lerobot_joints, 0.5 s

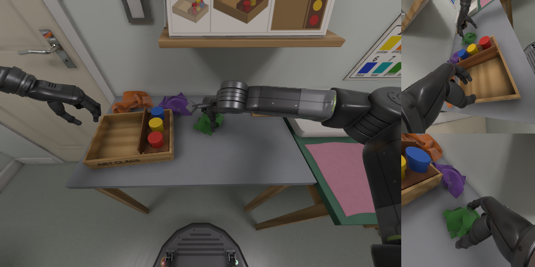R joints 101 30 -94 106 -128 68 -110, 556 -32 65, 7 2 -100, 96 26 7, 96, tips 14 -9 123, 24 102 126, 6 103 125, -10 40 66, -21 39 59. L joints 96 76 -73 92 117 -79 -49, 478 374 142, 0 0 -100, -42 91 0, 35, tips 15 -22 124, 24 -71 125, 6 -72 125, -10 -40 66, -22 -39 59. Torso joints 177. Base. Head 0 42. Camera 161 2 471, 62 0 -79, 0 -100 0
{"right_j1.pos": 101.2, "right_j2.pos": 29.7, "right_j3.pos": -94.4, "right_j4.pos": 106.0, "right_j5.pos": -128.0, "right_j6.pos": 68.0, "right_j7.pos": -109.8, "right_grip.pos": 100, "right_thumb_x.pos": 14.1, "right_thumb_y.pos": -9.1, "right_thumb_z.pos": 123.3, "right_index_x.pos": 24.3, "right_index_y.pos": 101.6, "right_index_z.pos": 125.7, "right_middle_x.pos": 6.1, "right_middle_y.pos": 102.9, "right_middle_z.pos": 125.1, "right_ring_x.pos": -9.6, "right_ring_y.pos": 40.1, "right_ring_z.pos": 65.7, "right_little_x.pos": -21.5, "right_little_y.pos": 39.1, "right_little_z.pos": 59.3, "left_j1.pos": 95.9, "left_j2.pos": 75.9, "left_j3.pos": -72.7, "left_j4.pos": 92.1, "left_j5.pos": 117.2, "left_j6.pos": -78.6, "left_j7.pos": -48.6, "left_grip.pos": 36, "left_thumb_x.pos": 14.5, "left_thumb_y.pos": -21.7, "left_thumb_z.pos": 124.4, "left_index_x.pos": 23.9, "left_index_y.pos": -71.5, "left_index_z.pos": 125.0, "left_middle_x.pos": 6.1, "left_middle_y.pos": -71.9, "left_middle_z.pos": 125.4, "left_ring_x.pos": -10.1, "left_ring_y.pos": -40.0, "left_ring_z.pos": 66.0, "left_little_x.pos": -21.6, "left_little_y.pos": -39.4, "left_little_z.pos": 59.3, "t1.pos": 177.4, "forward.pos": 0.0, "left.pos": 0.0, "turn_left.pos": 0.0, "pan.pos": -0.1, "tilt.pos": 42.0}

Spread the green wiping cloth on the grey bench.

{"right_j1.pos": 100.2, "right_j2.pos": 29.7, "right_j3.pos": -95.0, "right_j4.pos": 106.0, "right_j5.pos": -129.4, "right_j6.pos": 67.5, "right_j7.pos": -109.2, "right_grip.pos": 64, "right_thumb_x.pos": 15.2, "right_thumb_y.pos": 10.0, "right_thumb_z.pos": 124.4, "right_index_x.pos": 23.8, "right_index_y.pos": 86.6, "right_index_z.pos": 125.5, "right_middle_x.pos": 6.0, "right_middle_y.pos": 85.5, "right_middle_z.pos": 125.3, "right_ring_x.pos": -9.7, "right_ring_y.pos": 40.5, "right_ring_z.pos": 65.3, "right_little_x.pos": -21.4, "right_little_y.pos": 38.8, "right_little_z.pos": 59.5, "left_j1.pos": 95.9, "left_j2.pos": 75.8, "left_j3.pos": -72.7, "left_j4.pos": 92.1, "left_j5.pos": 117.2, "left_j6.pos": -78.6, "left_j7.pos": -48.6, "left_grip.pos": 37, "left_thumb_x.pos": 14.5, "left_thumb_y.pos": -21.1, "left_thumb_z.pos": 124.4, "left_index_x.pos": 23.9, "left_index_y.pos": -71.5, "left_index_z.pos": 125.0, "left_middle_x.pos": 6.1, "left_middle_y.pos": -72.0, "left_middle_z.pos": 125.3, "left_ring_x.pos": -10.1, "left_ring_y.pos": -40.1, "left_ring_z.pos": 66.2, "left_little_x.pos": -21.5, "left_little_y.pos": -39.7, "left_little_z.pos": 59.1, "t1.pos": 177.4, "forward.pos": 0.0, "left.pos": 0.1, "turn_left.pos": 0.0, "pan.pos": 0.0, "tilt.pos": 42.0}
